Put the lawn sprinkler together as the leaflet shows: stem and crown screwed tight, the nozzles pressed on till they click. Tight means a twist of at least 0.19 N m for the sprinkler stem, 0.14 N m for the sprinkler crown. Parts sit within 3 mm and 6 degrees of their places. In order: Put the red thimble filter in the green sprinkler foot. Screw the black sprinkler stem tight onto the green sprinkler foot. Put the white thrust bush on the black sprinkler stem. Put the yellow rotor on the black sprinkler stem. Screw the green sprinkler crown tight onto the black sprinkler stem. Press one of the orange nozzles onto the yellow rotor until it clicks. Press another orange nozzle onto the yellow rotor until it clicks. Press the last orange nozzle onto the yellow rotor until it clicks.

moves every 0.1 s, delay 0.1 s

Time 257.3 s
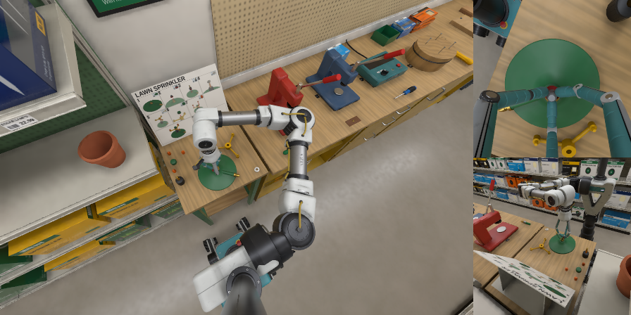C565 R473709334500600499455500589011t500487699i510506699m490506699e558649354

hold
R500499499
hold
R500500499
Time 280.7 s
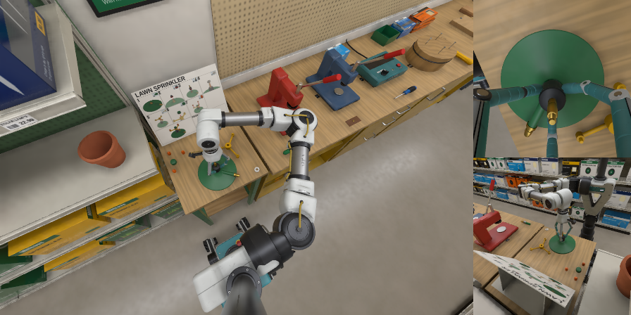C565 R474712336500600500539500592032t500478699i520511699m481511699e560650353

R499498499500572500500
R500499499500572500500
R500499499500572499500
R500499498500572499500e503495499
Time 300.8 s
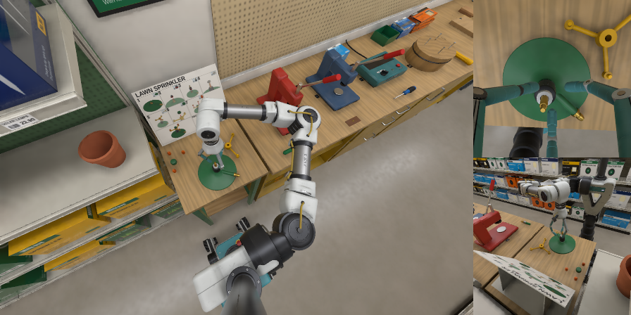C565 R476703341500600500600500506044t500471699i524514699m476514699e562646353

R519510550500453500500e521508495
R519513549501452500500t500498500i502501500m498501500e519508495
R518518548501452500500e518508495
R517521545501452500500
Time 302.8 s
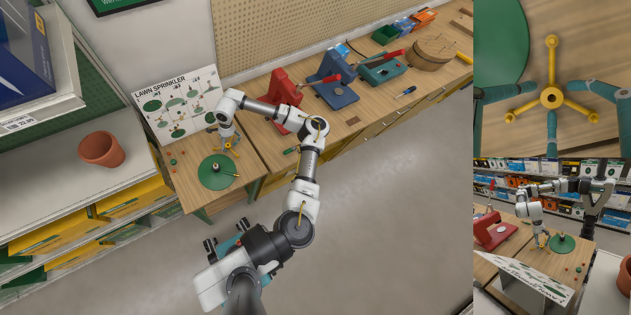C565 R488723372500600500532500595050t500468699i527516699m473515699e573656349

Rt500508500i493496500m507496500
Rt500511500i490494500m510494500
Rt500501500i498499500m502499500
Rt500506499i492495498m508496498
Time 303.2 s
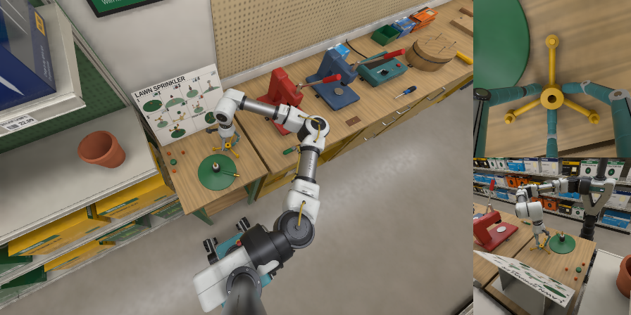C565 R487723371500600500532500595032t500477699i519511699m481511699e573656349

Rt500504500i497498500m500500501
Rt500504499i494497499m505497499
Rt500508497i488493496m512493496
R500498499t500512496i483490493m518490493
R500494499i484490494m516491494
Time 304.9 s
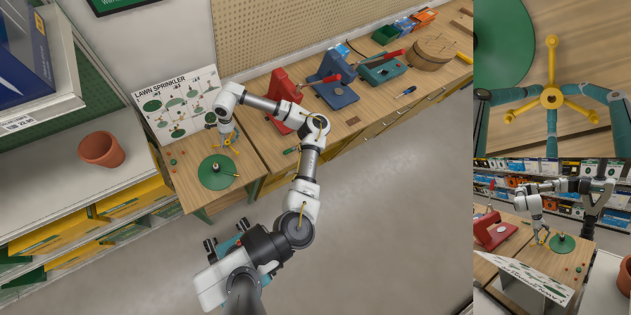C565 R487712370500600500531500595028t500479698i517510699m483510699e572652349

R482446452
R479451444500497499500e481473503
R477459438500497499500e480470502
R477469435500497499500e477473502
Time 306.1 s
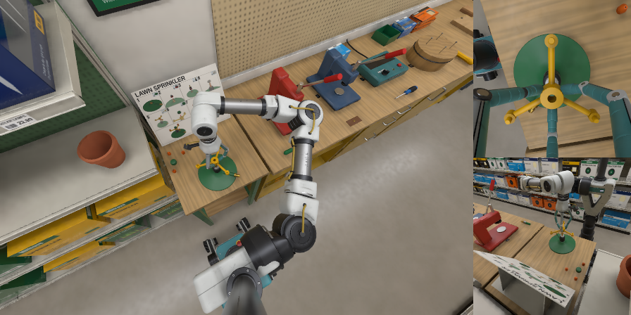C565 R475691335500600500525500597028t500479698i518510699m483510699e560637351

R500506498500501500500
R499515498500502500500
R499523499
R500525499
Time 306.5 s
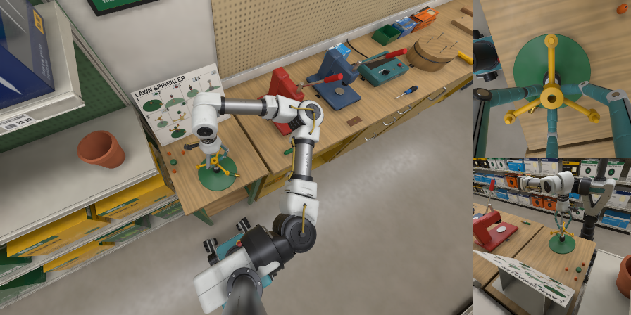C565 R475692335500600500525500597028t500479698i518510699m483510699e560637351

R500523498
R500519498t500508498i488492496m511494496
Rt500503499i496497499m504498499
Rt500499500i501500500m499500500
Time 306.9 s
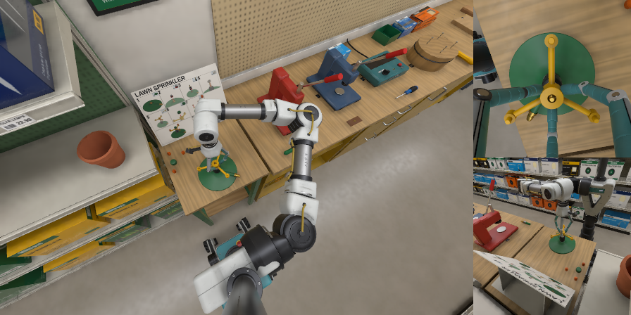C565 R475699335500600500526500596028t500479698i518510699m483510699e560641352

Rt500499500i501501500m499501500
R499500498t500498500i501501500m499501500
Rt500498500i501501500m498501500
Rt500495500i505503500m494503500
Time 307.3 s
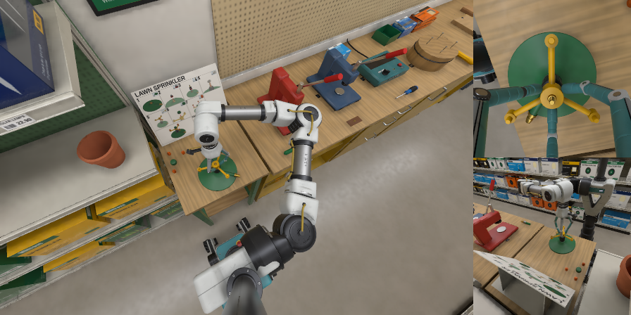C565 R475701335500600500526500596032t500477699i520511699m481511699e560642352

Ri505503500
R500499499t500496501i504502500m496502501
Ri502501500m498501501
hold
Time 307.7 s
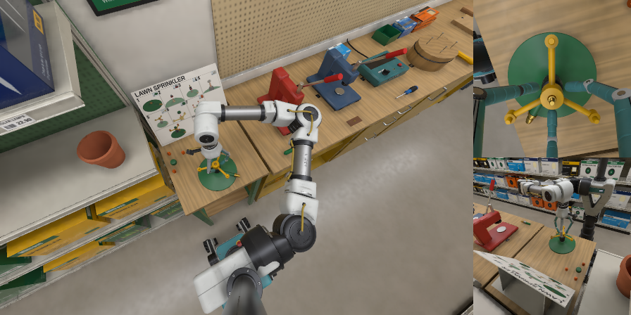C565 R475701335500600500526500596045t500471699i525514699m475514699e560642352

hold
R499490498
R498480499
R493470500
R487467502
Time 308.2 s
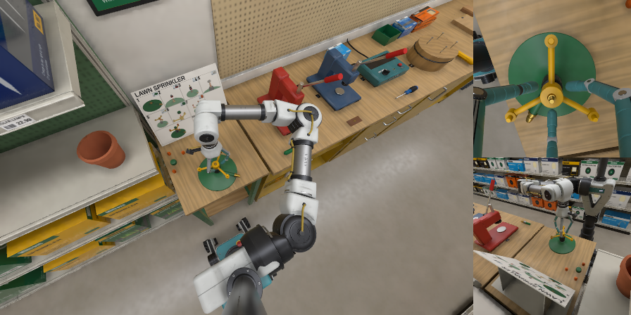C565 R475699335500600500526500596046t500470700i526515699m475515700e560641352

R475473504
R465482507e468488502
R458493509e464491502
R455500510500503500500e462496502
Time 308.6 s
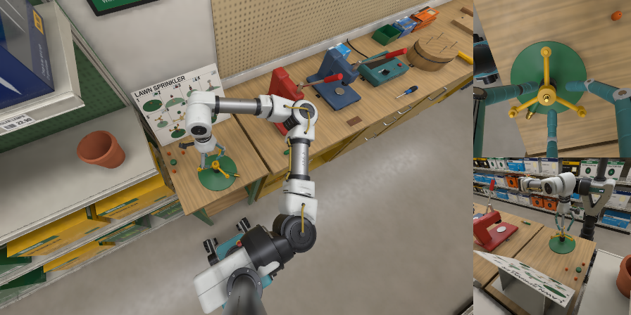C565 R469691336500600500526500596046t500470700i526515699m475515700e553637352

R454505510501516500500e462498501
R455508510501531500500e462499500
R455511510501544500500e464500499
R456513509501550501500e464501498
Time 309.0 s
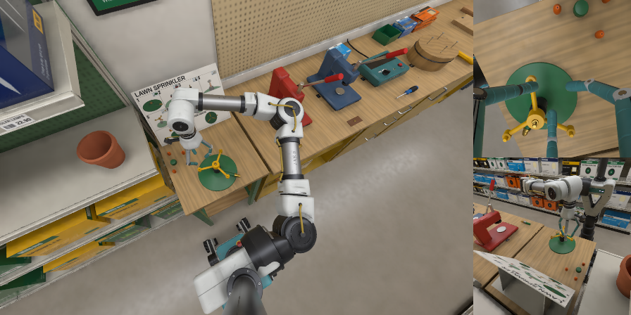C565 R455691340501600500538500592046t500470700i526515699m475515700e541635352

R456515509501553501500e465502497
R457516509501554501500t500499500m499500500
R458519509501554500500
R459521509501554500500
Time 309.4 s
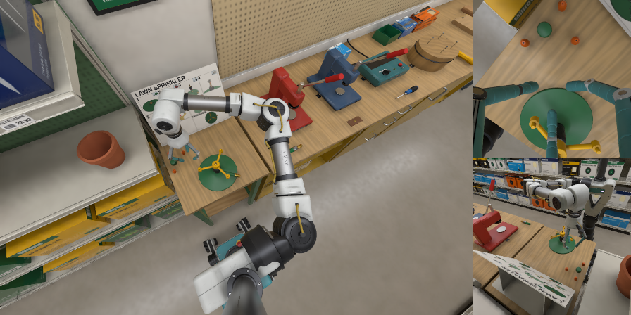C565 R442696343500600500581500559047t500470700i526515699m475515700e529635351

R460523509501554500500
R461525509501554501500
R464527508501553501500
R468530507501553501500
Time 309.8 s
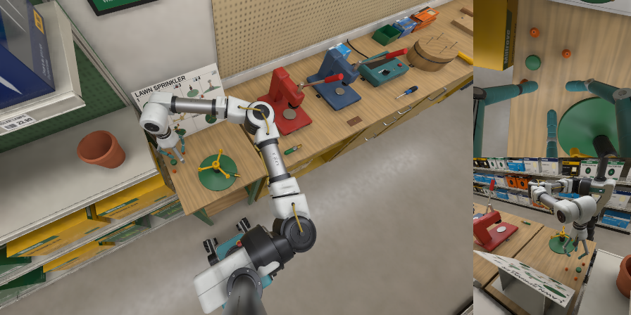C565 R430703347501600499600499505047t500469700i526515699m474515700e518637350

R476530505501554500500
R484527502501551500500
R491518501501538500500
hold
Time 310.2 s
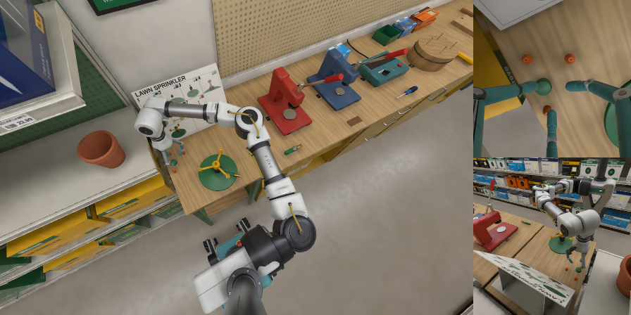C565 R421713349501600500587499450047t500469700i526515699m474515700e510641348

hold
hold
R500499498
hold
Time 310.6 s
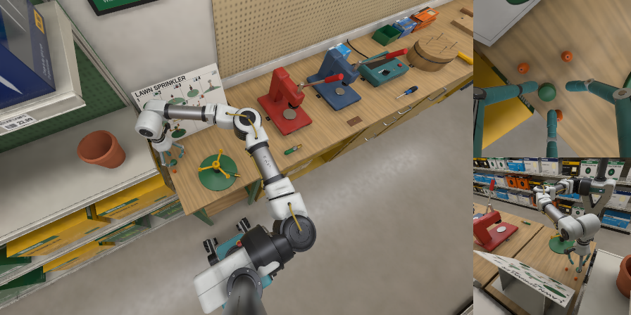C565 R420715349500600500576500435047t500469700i526515699m474515700e509642348

R500500498
R497508497
R494517496
R492522495
R492521495
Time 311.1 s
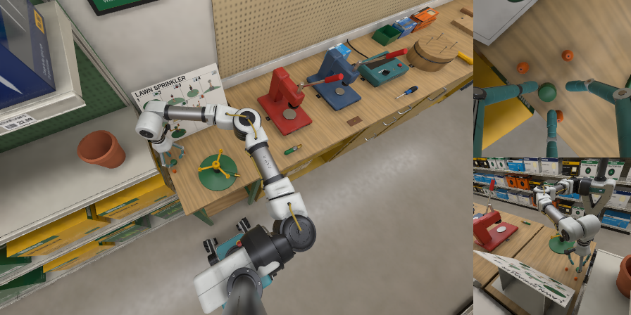C565 R420717349501600500576500434047t500469700i526515699m474515700e508643348

R495515495
hold
R499502498
Rt500503500i498499500m503499500
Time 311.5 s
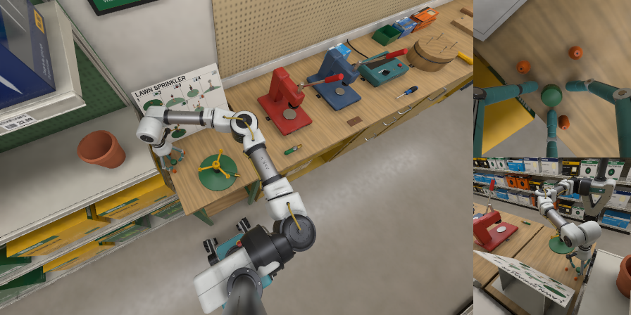C565 R418723348501600500576499434047t500469700i526515699m474515700e507646347

Rt500508500i493496500m508496500
Rt500501500i498499500m502499500
Rt500506499i492496498m508495498
Rt500503500i498499500m503498500
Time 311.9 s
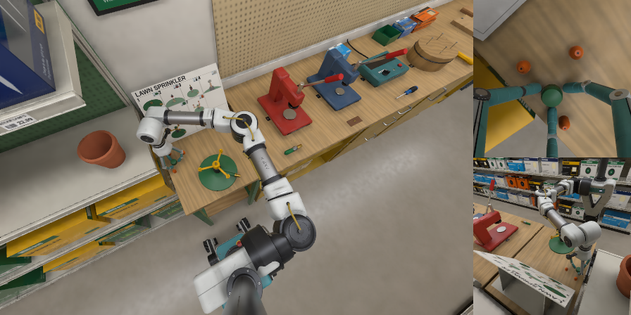C565 R418723348501600500576500434037t500475700i521512699m479512700e507646347

Rt500504500i497498500m504498500
Rt500500501i501500500m501500500
Rt500505498i493496498m507496497
Rt500508497i490494497m510494496
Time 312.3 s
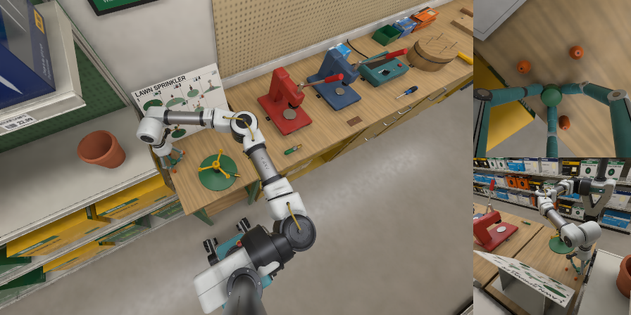C565 R418723348500600500576500435030t500478700i519511699m482510699e507646347

Rt500506498i492495498m508495498
R500498499t500507498i491494497m509495497
R501494500t500508498i489493496m511494496
R503489501t500509498i488493496m511493496
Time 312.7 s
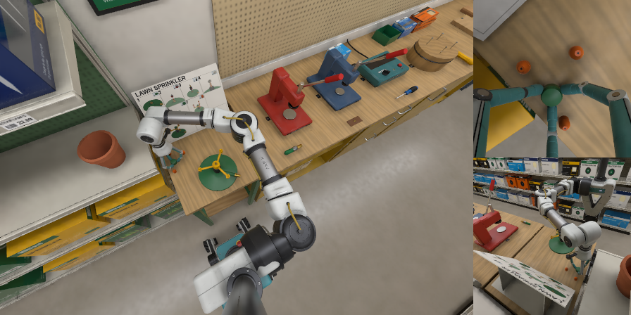C565 R418723348500600500576500434027t500479699i518510699m484509699e507646347

R506481502
R508476502i487493495m511493496
R507479501t500509497
R504487500t500510497i487492495m512492496
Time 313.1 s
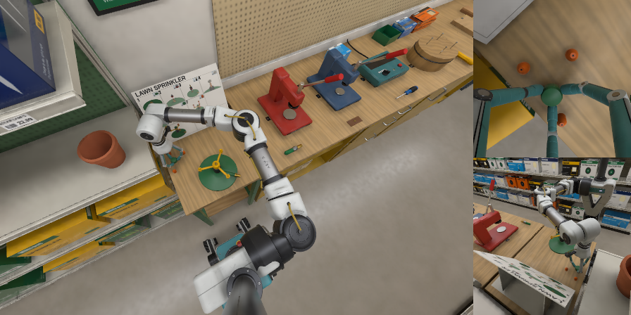C565 R419719349500600500576500434026t500479699i517510698m485509698e508644348

hold
Ri486492495m513492495
Ri486491495
Rt500511497m514492495
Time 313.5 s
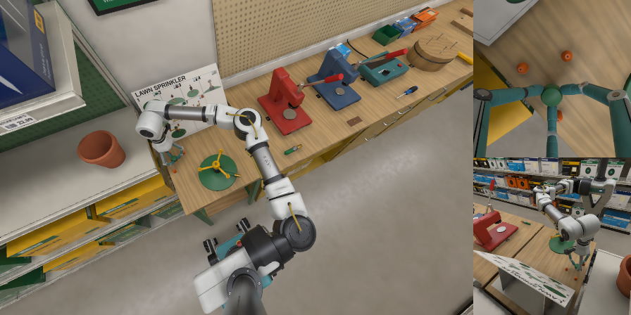C565 R420716349500600500576500435026t500479698i517510698m484509698e509643348

R500498499500498500500i485491495
R502493499500485500500m515491495e502495500
R505487500500470500500i484490494
R510481500500458500500t500512496m515491494
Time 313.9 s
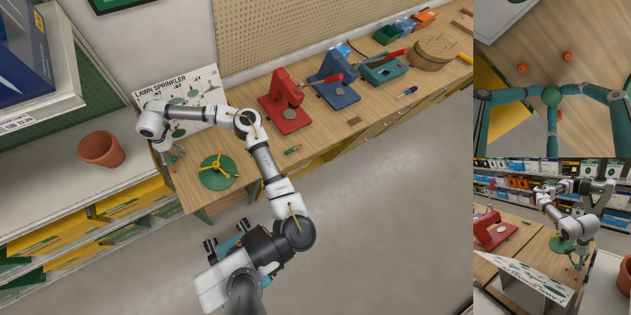C565 R421716349500600500578500437026t500479699i517510698m485509698e509642348

R515477499500452500500
R520475498500449500500i483490494
R523474496500448500500
R526475495500448500500
